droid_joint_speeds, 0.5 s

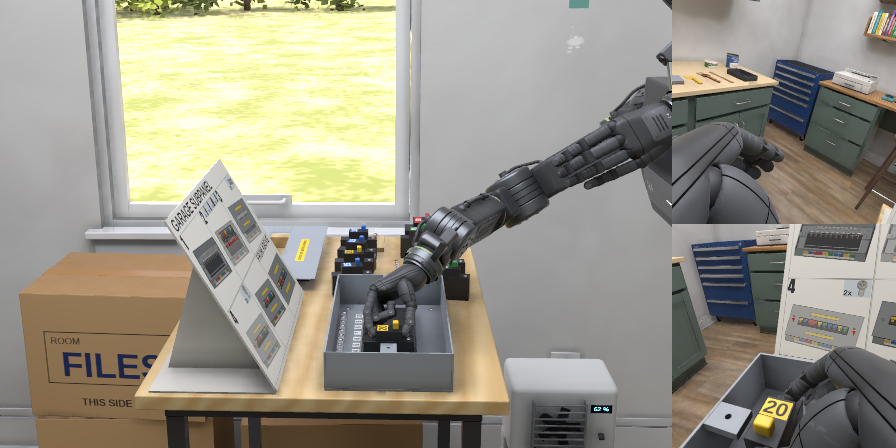R joints 58 -1 -72 71 27 -44 90, 576 212 69, 0 70 -72, 100 2 2, 22, tips 16 17 105, 14 64 105, 6 38 53, -8 36 47, -18 35 43. L joints 87 128 -55 140 85 -51 97, 349 418 378, 70 -42 -59, -55 -83 -6, 81, tips 13 10 103, 18 -89 104, 3 -89 105, -11 -90 102, -24 -88 86. Torso joints 695. Base. Camera 585 1540 619, 5 -96 -27, -100 -5 -1

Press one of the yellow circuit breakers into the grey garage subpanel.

[0.07, 0.14, 0.07, 0.24, 0.11, -0.16, -0.03, 0.62, 0.001, -0.029, 0.002, 0.000, 0.027, 0.002, 0.000, 0.000, 0.002, 0.000, 0.000, 0.000, 0.000, 0.000, 0.000, 0.00, 0.01, 0.01, 0.01, 0.00, 0.00, 0.01, 0.00, 0.000, 0.000, 0.000, 0.000, 0.000, 0.000, 0.000, 0.000, 0.000, 0.000, 0.000, 0.000, 0.000, 0.000, 0.000, 0.001, 0.000, 0.000, 0.000]
